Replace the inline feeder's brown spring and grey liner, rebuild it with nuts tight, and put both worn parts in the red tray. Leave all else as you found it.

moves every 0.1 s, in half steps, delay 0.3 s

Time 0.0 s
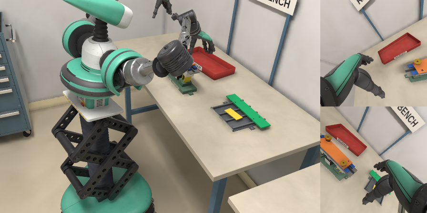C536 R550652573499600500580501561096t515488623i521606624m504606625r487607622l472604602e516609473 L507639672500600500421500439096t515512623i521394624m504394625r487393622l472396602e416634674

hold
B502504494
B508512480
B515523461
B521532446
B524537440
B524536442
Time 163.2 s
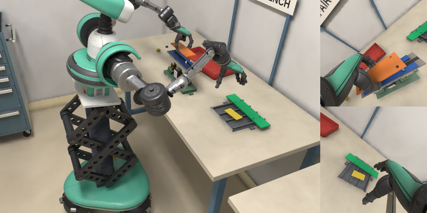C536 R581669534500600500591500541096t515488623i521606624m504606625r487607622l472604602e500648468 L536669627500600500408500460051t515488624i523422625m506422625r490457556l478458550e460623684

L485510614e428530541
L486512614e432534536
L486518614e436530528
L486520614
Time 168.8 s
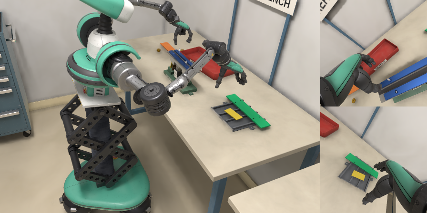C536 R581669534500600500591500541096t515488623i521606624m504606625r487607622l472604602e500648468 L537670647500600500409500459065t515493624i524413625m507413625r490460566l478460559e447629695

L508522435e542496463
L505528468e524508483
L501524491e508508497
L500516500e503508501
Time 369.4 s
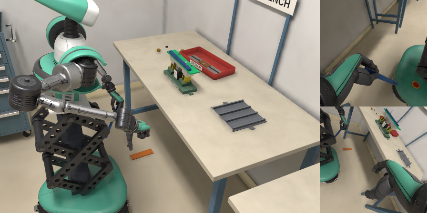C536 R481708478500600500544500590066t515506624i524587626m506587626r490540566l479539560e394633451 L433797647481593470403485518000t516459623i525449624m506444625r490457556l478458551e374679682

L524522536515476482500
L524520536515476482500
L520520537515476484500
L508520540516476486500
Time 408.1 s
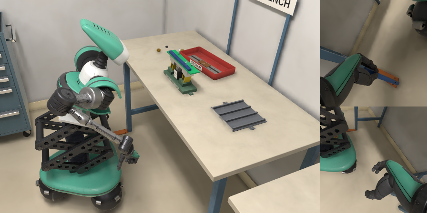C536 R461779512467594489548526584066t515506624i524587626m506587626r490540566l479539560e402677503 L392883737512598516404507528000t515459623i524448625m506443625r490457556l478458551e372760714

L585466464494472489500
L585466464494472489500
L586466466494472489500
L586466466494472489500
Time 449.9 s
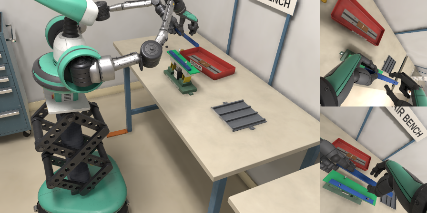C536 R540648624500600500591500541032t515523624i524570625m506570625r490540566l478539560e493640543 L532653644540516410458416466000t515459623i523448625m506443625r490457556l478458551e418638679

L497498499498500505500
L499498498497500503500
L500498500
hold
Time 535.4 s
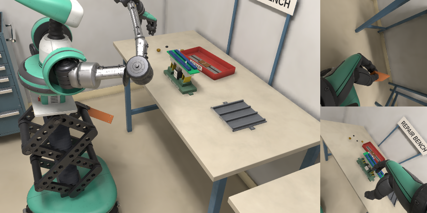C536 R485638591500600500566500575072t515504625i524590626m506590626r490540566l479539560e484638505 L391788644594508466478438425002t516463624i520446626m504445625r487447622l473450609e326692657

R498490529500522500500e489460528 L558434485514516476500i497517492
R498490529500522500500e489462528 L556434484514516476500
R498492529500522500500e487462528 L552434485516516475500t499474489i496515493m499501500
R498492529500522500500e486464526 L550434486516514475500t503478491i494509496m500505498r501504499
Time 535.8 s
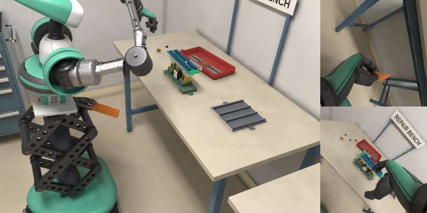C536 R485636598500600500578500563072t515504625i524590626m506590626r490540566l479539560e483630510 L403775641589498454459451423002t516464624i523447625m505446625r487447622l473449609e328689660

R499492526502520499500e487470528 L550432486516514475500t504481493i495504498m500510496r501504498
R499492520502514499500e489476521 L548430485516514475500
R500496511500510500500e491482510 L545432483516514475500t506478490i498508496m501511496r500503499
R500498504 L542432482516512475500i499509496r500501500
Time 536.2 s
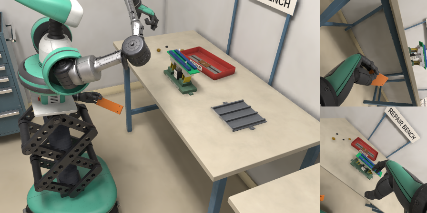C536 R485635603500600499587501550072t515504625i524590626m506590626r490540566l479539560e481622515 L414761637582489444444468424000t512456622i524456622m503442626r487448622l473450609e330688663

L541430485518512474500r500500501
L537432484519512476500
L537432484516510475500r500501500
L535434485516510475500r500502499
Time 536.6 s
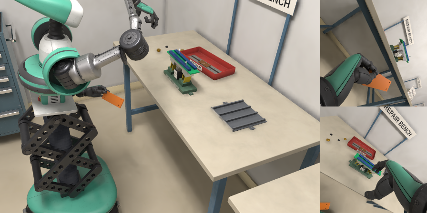C536 R485634606500600500591500542072t515504625i524590626m506590626r490540566l479539560e479618518 L423747633574482435433488427000t513454622i522455623m502441627r487449621l473450609e333686666

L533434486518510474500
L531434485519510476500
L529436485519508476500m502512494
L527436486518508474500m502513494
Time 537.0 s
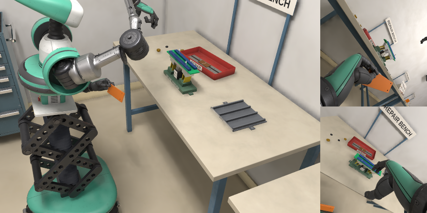C536 R485634607500600500590500543072t515504625i524590626m506590626r490540566l479539560e479618518 L430733630565479427427510432000t512453622i522455623m502441627r487449622l473450609e335685668

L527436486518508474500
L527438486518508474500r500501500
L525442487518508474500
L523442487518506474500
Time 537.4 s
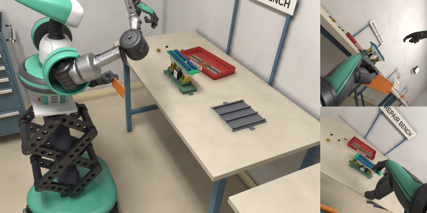C536 R485634607500600500590500543072t515504625i524590626m506590626r490540566l479539560e479618518 L436720626556479420426532440000t512453622i522455623m502441627r487449622l473450609e337683670

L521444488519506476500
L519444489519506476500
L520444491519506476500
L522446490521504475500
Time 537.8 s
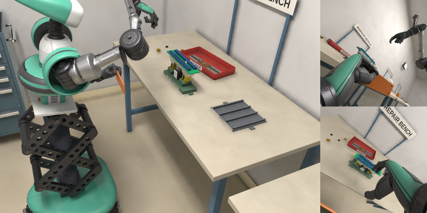C536 R485634607500600500590500543072t515504625i524590626m506590626r490540566l479539560e479618518 L441708623548481414431552450000t512453622i522455623m502441627r487449622l473450609e340683672

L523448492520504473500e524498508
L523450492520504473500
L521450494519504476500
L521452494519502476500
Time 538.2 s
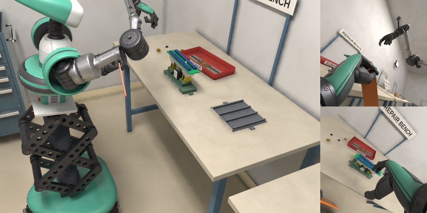C536 R485634607500600500590500543072t515504625i524590626m506590626r490540566l479539560e479618518 L446697621542486410440570461000t513453622i522455623m503442627r487449622l473450609e344683673

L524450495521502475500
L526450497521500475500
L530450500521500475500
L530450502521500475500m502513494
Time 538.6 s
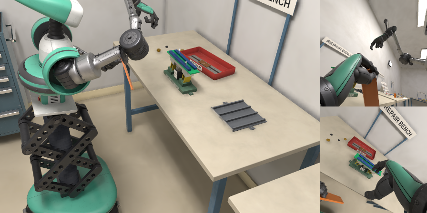C536 R485634607500600500590500543072t515504625i524590626m506590626r490540566l479539560e479618518 L450687620537492408453584474000t513453622i522455623m503442627r487449622l473450609e349683674

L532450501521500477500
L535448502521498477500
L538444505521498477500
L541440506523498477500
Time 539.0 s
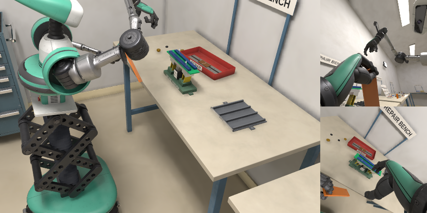C536 R485634606500600500590500543072t515504625i524590626m506590626r490540566l479539560e479618518 L456677619536500407469594488000t513453622i522455623m503442627r487449622l473450609e355683676

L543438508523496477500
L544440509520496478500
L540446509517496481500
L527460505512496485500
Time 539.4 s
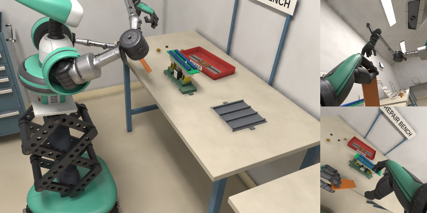C536 R485634607500600500590500543072t515504625i524590626m506590626r490540566l479539560e479618518 L464667620537509408484599504000t513453622i522455623m503442627r487449622l473450609e364682677

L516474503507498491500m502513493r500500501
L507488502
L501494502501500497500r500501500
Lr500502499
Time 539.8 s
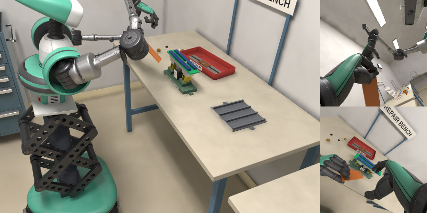C536 R485634607500600500590500543072t515504625i524590626m506590626r490540566l479539560e479618518 L472656622541516410498599516000t513453622i522455623m503442627r487449622l473450609e374680677

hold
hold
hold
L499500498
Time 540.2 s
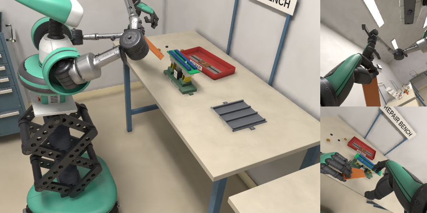C536 R485634607500600500590500543072t515504625i524590626m506590626r490540566l479539560e479618518 L473655622542516411500598518000t513453622i522455623m504442627r487449623l473450609e375679677

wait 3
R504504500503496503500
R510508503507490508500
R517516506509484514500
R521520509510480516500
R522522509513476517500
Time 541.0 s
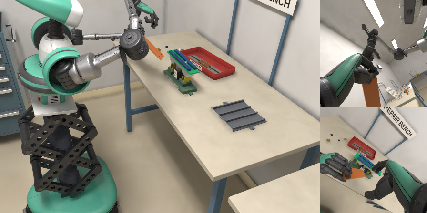C536 R485634607499600500590500544072t515504625i524590626m506590626r490540566l479539560e479619518 L473655622542516411500598517000t513453622i522455623m504442627r487449623l473450609e375680677

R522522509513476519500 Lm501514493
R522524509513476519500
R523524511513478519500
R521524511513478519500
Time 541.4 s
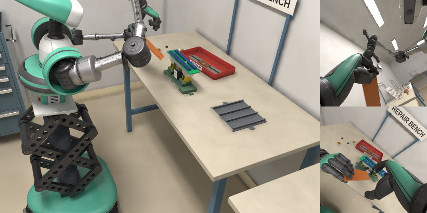C536 R489638609488599507583506556072t515504625i524590626m506590626r490540566l479539560e482626515 L473655622542516411500598518000t513453622i522455623m504442627r487449623l473450609e375680677

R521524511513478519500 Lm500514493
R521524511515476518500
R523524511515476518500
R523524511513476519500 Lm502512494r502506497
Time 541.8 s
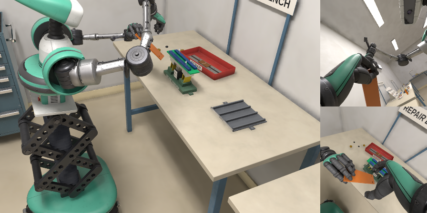C536 R493643611473596512571511569072t515504625i524591626m506590626r490540566l479539560e484634512 L473655622542516411500598518000t513453622i522455623m504442627r486449623l473450609e375680677

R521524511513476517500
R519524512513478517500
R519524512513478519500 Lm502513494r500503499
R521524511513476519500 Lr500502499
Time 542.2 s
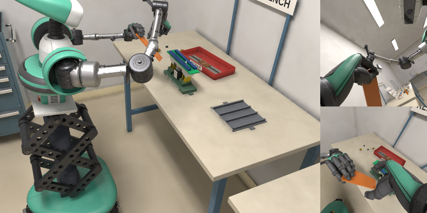C536 R497648614458590516557512581072t515504625i524590626m506590626r490540566l479539560e485642513 L473655622542516411500598518000t513453622i522455623m502442627r487451622l473450609e375680677

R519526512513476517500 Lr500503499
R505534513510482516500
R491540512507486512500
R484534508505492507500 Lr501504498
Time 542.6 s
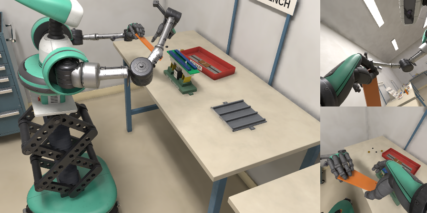C536 R501652616445582515541511591072t515504625i524590626m506590626r490540566l479539560e485648518 L473655622542516411500598518000t513453622i522455623m504442627r487451622l473450609e375680677

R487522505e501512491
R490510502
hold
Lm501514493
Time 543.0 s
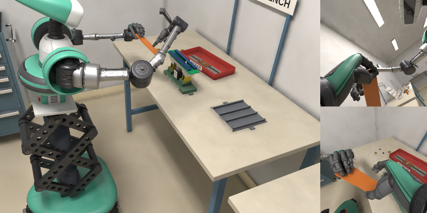C536 R500660619436576513530508595072t515504625i524591626m506590626r490540566l479539560e485654522 L473655622542516411500598518000t513453622i522455623m504442627r487451622l473450609e375680677

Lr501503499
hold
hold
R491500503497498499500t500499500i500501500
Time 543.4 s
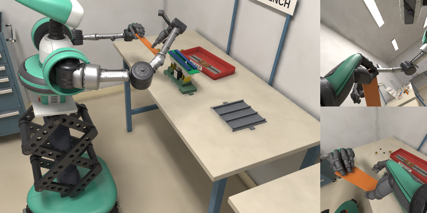C536 R499661619436576514530508595072t515504625i524591626m506590626r490540566l479539560e485654521 L473655622542516411500598518000t513453622i522455623m504442627r487451622l473450609e375680677

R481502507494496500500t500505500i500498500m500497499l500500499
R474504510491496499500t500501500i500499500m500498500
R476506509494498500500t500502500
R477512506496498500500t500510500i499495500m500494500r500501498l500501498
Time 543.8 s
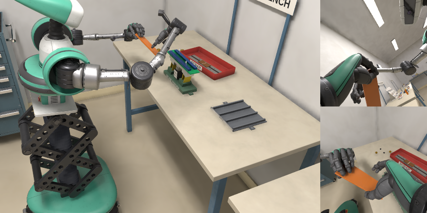C536 R498661619436576513529509595072t515503625i524591626m506590626r490540566l479539560e485654521 L473655622542516411500598518000t513453622i522455623m504442627r487451623l473450609e375680677

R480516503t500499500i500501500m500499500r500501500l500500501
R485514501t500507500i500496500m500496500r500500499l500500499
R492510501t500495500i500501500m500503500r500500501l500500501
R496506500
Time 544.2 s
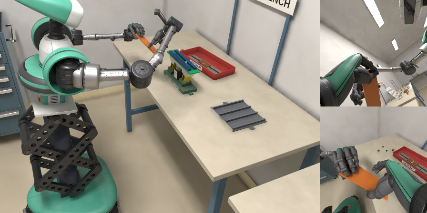C536 R493663621436577508527513595065t515508625i524589626m506587626r490540565l479539559e485654522 L473655622542516411500598517000t513453622i522455623m504442627r487451623l473450609e375680677

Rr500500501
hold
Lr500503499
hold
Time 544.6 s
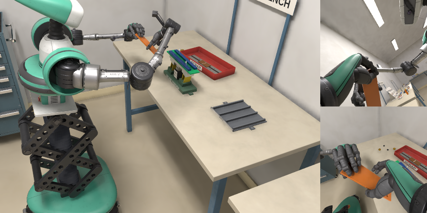C536 R491665621436577507527513595064t515508625i523587626m506587625r490540565l478539559e485655522 L473655622542516411500598518000t513453622i522455623m504442627r487451623l473450609e375680677

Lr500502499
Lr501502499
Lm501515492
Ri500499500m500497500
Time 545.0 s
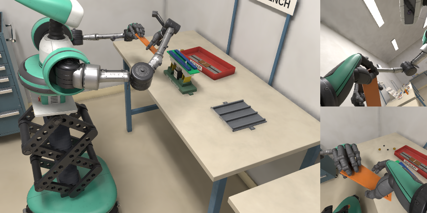C536 R491665621436577507527513595067t515506625i523588626m506588625r490540566l478539559e485655521 L473655622542516411500598518000t513453622i522455623m504442627r487451623l473450609e375680677

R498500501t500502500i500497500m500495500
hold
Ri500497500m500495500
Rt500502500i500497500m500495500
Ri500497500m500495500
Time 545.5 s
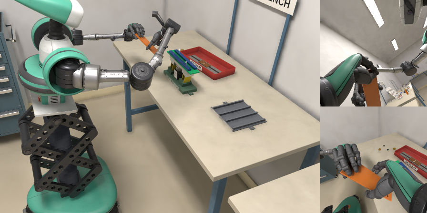C536 R491665621436577507527513595064t515507625i523586626m506584625r490540566l478539559e485655521 L473655622542516411500598518000t514453622i522455623m504442627r487451623l473450609e375680677

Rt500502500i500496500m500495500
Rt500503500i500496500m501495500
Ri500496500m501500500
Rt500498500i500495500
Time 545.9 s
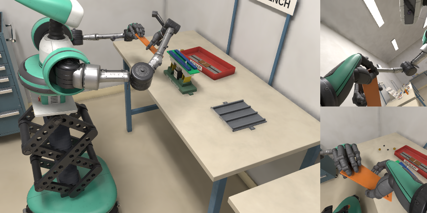C536 R491665621436577507527513595057t515509625i523583626m506579625r490540566l478539559e485656522 L473655622542516411500598518000t514453622i522455623m505442627r487451623l473450609e375680677

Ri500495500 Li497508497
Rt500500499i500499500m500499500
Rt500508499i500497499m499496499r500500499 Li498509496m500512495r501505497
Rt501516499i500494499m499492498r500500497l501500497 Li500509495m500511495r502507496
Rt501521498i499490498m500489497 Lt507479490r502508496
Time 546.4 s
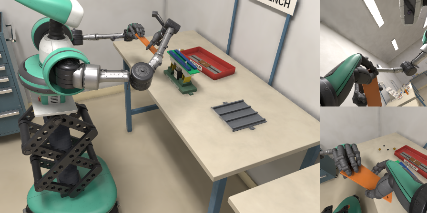C536 R491665621436577507527513595055t515507625i523576626m507578626r490540566l478539559e485656522 L473655622542516410500598517000t512454622i520455623m505442627r487450623l473450609e375680677

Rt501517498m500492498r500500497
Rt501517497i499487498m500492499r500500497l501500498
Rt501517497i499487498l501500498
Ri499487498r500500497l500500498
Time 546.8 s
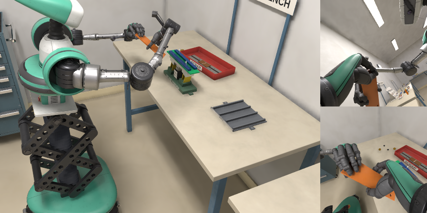C536 R491665621436577507527514595042t515516624i523574625m506571624r490540563l479539557e485656522 L473655622542516411500598518000t511454622i520456623m503442627r487449623l473450609e375680677

Rt502518497r500500497l500500498 L497500499501500502500t505484493i500505497m501509496r501506497
Rl500500498 Lt502494498i500502499m500503499r501502499
Lt500501500i500499500m500499500r500499500l500499500
Rr499501498l500501498 Lt500502500i499498500m500499500l500498500
Lt500503500i500498500m500498499r500499500l500498500
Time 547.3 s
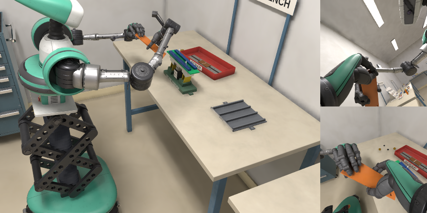C536 R491665621436577507527514595038t515516624i524572625m506567624r490540559l479539554e485656522 L473655622542516411500598518000t511454622i520456622m504442627r486449623l473450609e375680677

Lt501503500i500497500m500498499r501499499l500498500
Rm500498500r500502499l500501499 Lt502507501i500490501m501496499r501495499l500492500
Lt504513502i501479502m501492498r501486498l500488500
Lt505514503i500475503r500487497l500490500
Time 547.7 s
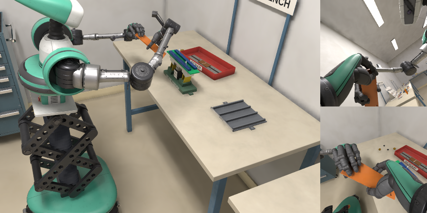C536 R491665621436577507527513595037t515517624i524572625m506566624r490541557l479540552e485656522 L473655622542517411499598518000t509455621i520456622m503439627r486446624l473448609e375680677

Lt504510502i500475503m501498497r501491497l500492500
Lt502505501i500478503m502504497r502495498l500495500
Li500481503m502508497r502499499
L496494500i500483503m503512496r502502499l500498500
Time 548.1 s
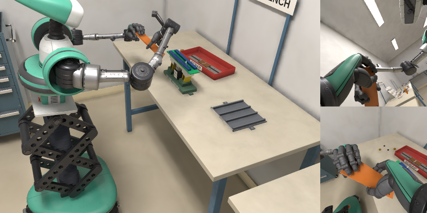C536 R490665621436577507527513595037t516517624i524571625m506567624r490542556l478541551e485655522 L473655622542517411499598518016t513466623i521444622m503427627r487433622l473437609e375680677

L486490497m503514496r501503500
L476484494i499487502m503516495r500504500l501500500
Rt497518497i499491499l500501500 L469478497i499487502m503518494r500505500l500501500
L467472502m503519493r500507500
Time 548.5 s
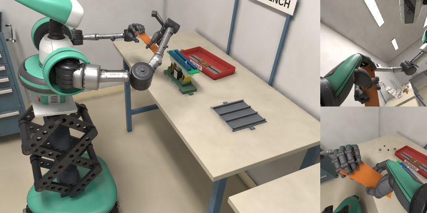C536 R490665621436577507527513595037t517516624i524571625m506567624r490542556l478541551e485655522 L474655622542517411499598518028t514471624i522433624m502422627r488427621l472431609e375680677

L467472510i499484503m503520492r500507500l500501500
Rt499519496i498487498m500495499 L473476514i500498501m501507498r500504500
Rt503518496m500494498 L477482519i500510499m499496503r499500500
L481486524i500512499m499493505
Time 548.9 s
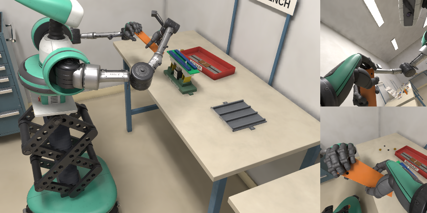C536 R491665621436577507527513595035t516518624i524570625m506566624r490542556l478542551e485655522 L469652622541517411499598518025t514471624i521428626m504434624r488432621l472432609e371678679

Rt505519496i499489497m500497499 L485488529i500508499m499494503
Rt506519496m500499500 L486490531i500504499
L486492531
Rt504517497i499490499m500497500 L486490531
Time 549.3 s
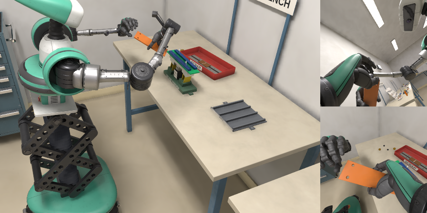C536 R491665621436577507527513595032t512519624i524569625m506562623r490543556l478542551e485656522 L464648625542517411499598518022t514471624i521431626m505438624r487434621l472432609e365675680

Ri499493499m500495499 L486490531
Rt501513497 L486490531
L487492524
Ri499495499 L492494518
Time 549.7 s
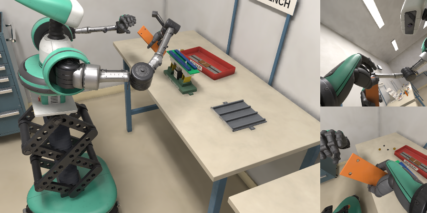C536 R491665621436577507527513595020t516527623i523563624m506560623r490543556l478542551e485656522 L461646632542517411499598518022t514471624i521435625m504435625r487434621l472432609e362672681

L495496508
hold
hold
hold
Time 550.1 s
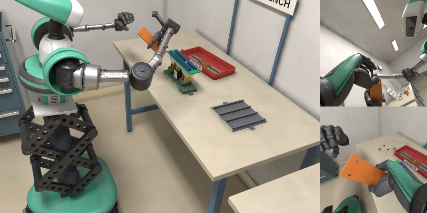C536 R491665621436577507527513595018t514526623i523561624m506556622r490543556l478542551e485656522 L459645637542517411499598518022t514471624i521435625m504435625r487434621l472432609e360670682

R504498492499504496500
R506496483495510493500 L500500500
R513494472491516488500t503514496
R515492467489518487500 L502498499500498500500
R517490464486520486500 L508492504498494501500
